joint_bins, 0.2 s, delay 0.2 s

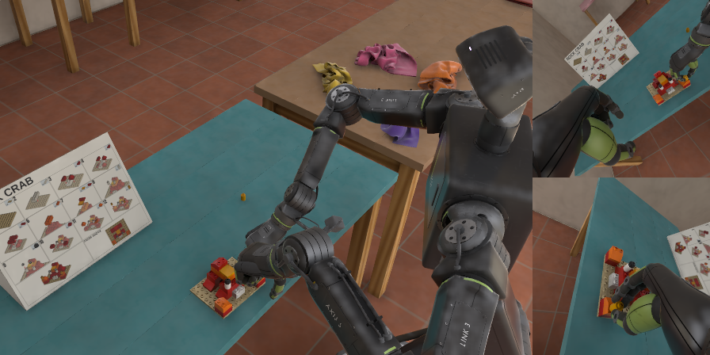R joints 75 20 -111 95 -145 39 -119, 463 33 69, 2 2 -100, 72 69 2, 7, tips 14 35 124, 23 56 125, 5 57 125, -10 43 56, -22 42 51. L joints 51 82 -37 127 85 -69 16, 400 289 335, 0 -1 -100, -88 47 0, 25, tips 14 -19 124, 15 -75 125, 6 -43 74, -10 -40 66, -21 -39 60. Torso joints 478. Base. Camera 257 917 1164, 17 -74 -65, -97 -26 4

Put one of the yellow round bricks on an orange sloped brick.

127 128 128 128 127 128 128 0 128 128 128 128 128 128 128 128 128 128 128 128 128 128 128 128 128 128 128 128 128 128 66 128 128 128 128 128 128 128 128 128 128 128 128 128 128 128 128 128 128 128
